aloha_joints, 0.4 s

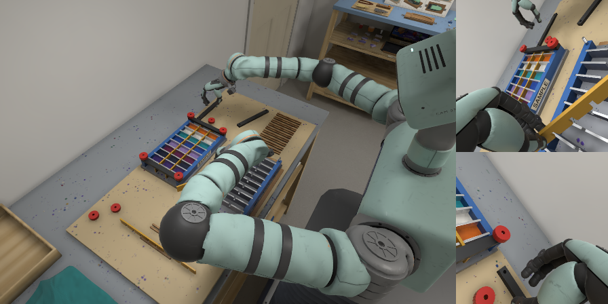R joints 83 48 -66 64 88 -64 41, 700 -203 97, 0 1 -100, 97 22 0, 23, tips 13 21 104, 20 57 105, 5 57 105. L joints 101 55 -89 123 79 -78 100, 469 62 118, 1 6 -100, -93 37 1, 0, tips 11 -34 105, 20 -44 105, 5 -47 105. Torso joints 222. Base. Camera 195 530 784, 34 -59 -73, -84 -54 5
[1.766, 0.964, -1.545, 2.154, 1.372, -1.367, 1.750, 0.00, 0.011, -0.034, 0.105, 0.020, -0.044, 0.105, 0.005, -0.047, 0.105, 1.441, 0.834, -1.145, 1.113, 1.542, -1.109, 0.724, 0.29, 0.013, 0.021, 0.104, 0.020, 0.057, 0.105, 0.005, 0.057, 0.105, 0.222, 0.000, 0.000, 0.000]

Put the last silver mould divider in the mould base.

[1.895, 0.689, -1.613, 2.036, 1.531, -1.633, 2.244, 0.00, 0.015, -0.050, 0.098, 0.018, -0.036, 0.102, 0.005, -0.038, 0.101, 1.434, 0.681, -1.148, 0.729, 1.481, -1.024, 0.679, 0.28, 0.013, 0.021, 0.104, 0.020, 0.057, 0.105, 0.005, 0.057, 0.105, 0.222, 0.000, 0.000, 0.000]
